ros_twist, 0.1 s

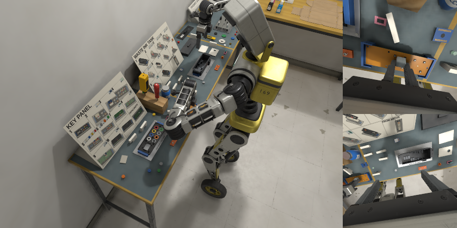R 359 -200 1133, 0 0 -100, 0 -100 0, 110. L 287 147 893, 0 1 -100, 0 -100 -1, 24. Base. Camera 6 977 1960, 26 -56 -78, -90 -44 2

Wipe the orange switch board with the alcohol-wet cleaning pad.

right_twist: {linear: {x: 0.000, y: 0.000, z: 0.000}, angular: {x: 0.00, y: 0.00, z: 0.00}}
right_gripper: {position: 0.110}
left_twist: {linear: {x: 0.000, y: -0.062, z: 0.001}, angular: {x: 0.00, y: 0.00, z: 0.00}}
left_gripper: {position: 0.018}
cmd_vel: {linear: {x: 0.000, y: 0.000}, angular: {z: 0.00}}
